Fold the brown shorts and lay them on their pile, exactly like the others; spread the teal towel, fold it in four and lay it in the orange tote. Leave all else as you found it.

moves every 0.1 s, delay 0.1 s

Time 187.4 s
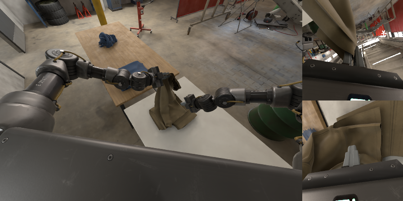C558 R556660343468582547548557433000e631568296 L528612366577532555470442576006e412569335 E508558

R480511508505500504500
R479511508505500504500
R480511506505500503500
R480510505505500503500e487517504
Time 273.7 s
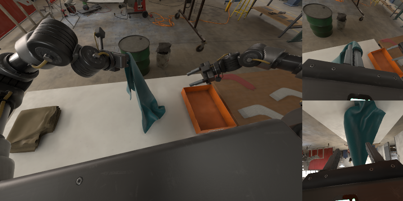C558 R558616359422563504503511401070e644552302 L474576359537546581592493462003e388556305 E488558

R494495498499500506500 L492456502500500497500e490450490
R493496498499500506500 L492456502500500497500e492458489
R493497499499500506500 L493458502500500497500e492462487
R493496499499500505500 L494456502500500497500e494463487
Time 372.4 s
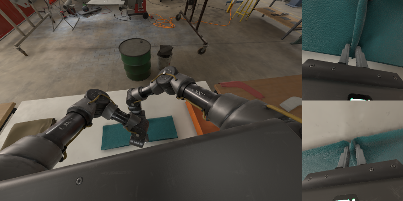C558 R477693318503598483599500515018e523585329 L482693288497598521599500515018e440597306 E488558

R500503500500500500494 L499503500499499500493
R500503500500500500494 L499503500499499500493
R500503500500500500495 L499504500500500500494
R500503501500500500495 L499503500500500500494
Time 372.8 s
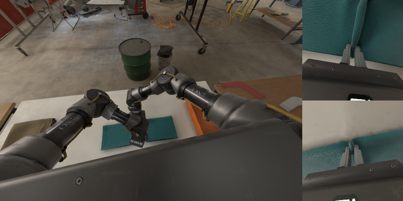C558 R477693317502599483599500516010e523585329 L482693288497598520599500516012e439597306 E488558

R500503501500500500495 L499503500500500500494
hold
hold
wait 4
R500497501 L499497500
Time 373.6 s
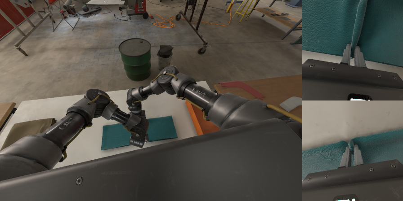C558 R477693317502599483599501516009e523585330 L482693288497598521599500515011e439597306 E488558

R500490501 L499490500
R500480501 L499481500
R500473500 L500474500500500500495
R500468500 L501469500500500500495
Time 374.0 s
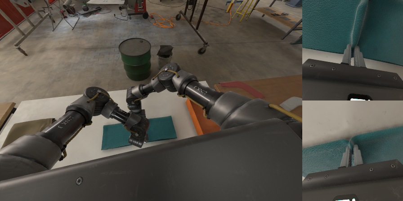C558 R478687317502599483599501516008e525582331 L482687288497598521599499515009e440594307 E488558

R501468500 L501468499500500500495e514470512
R501469500 L500469500e518464513
R500469501 L500470500e517464512
R499469502 L500470501499500501500e515465510
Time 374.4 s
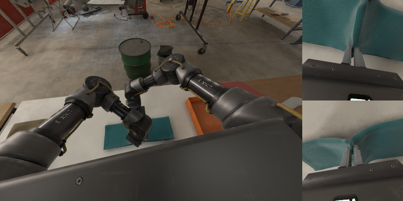C558 R478677317502599483599501516008e527574335 L482677288498598521599499515008e445583312 E488558

R499468503 L499469502e514461509
R499469504 L499469503e510462508
R499469505 L499470504e504467506
R499469507 L500470506e505460506
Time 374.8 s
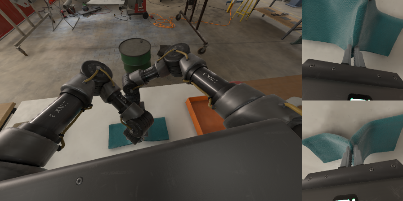C558 R477663318502599483599501516008e528565338 L482663289497598521599500516008e450568316 E488558

R499470507 L499470507e505457504
R499470508 L499470507e502459503
R499470508500501500500 L499471506e496468502
R499469508500502500500 L499470507500502500500
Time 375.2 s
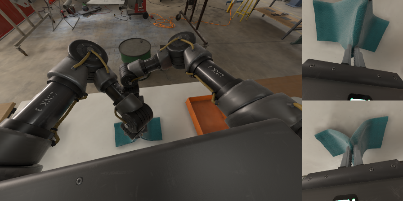C558 R477650321502599483599500516008e530556339 L482650292497598521599500516008e452552317 E488558

R499469508500504500500 L498470508500504501500
R499469509500506501500 L497469508500506501500
R500468510499508502500 L496468509500508501500e489460496
R503468512500509502500 L495467509500509502500e490453494
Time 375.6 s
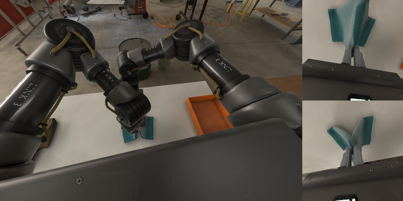C558 R477640324501599483599501511008e533548341 L481640295497598521599501511008e448540317 E488558

R504468512500509502500 L494469509499509502500e486458492
R504470512500509502500 L494470509499509502500
R504472511500509501500e514476501 L493472510499509502500
R504476510500509501500e511473499 L492476510500509502500
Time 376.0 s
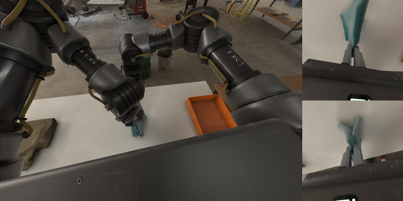C558 R478626329495598482600504497008e539540342 L478625299497598521600503497008e442523315 E488558

R504479508500510502500e514478500 L492480510500510502500
R505482506501511502500 L494483510501511502500
R505484505501513502500 L495484510501513502500
R506485505501513502500 L496484511501513503500
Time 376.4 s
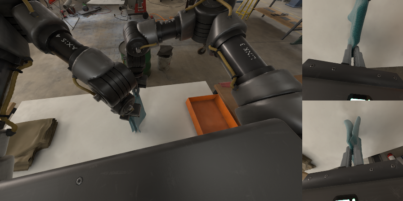C558 R480618332491598484598506484007e545532342 L476618303498598522598506484008e435516312 E488558

R505485505501513503500 L495485511501513503500
R505486505501513503500 L494486510501513502500
R505487504501514502500 L495486510502514502500
R505487504501514502500 L495486510502514502500
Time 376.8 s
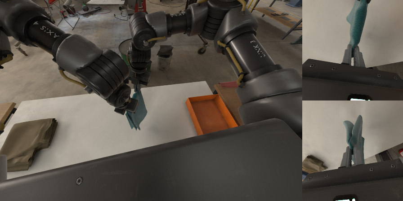C558 R482612334485598488594510466007e552530343 L473612307499597524594509467008e428512310 E488558

R505487504501514502500 L495487510502513503500
R506488504501513502500 L495489510501513503500
R507489504501513502500 L495489511501514502500
R507490504502513503500 L495490511501514502500
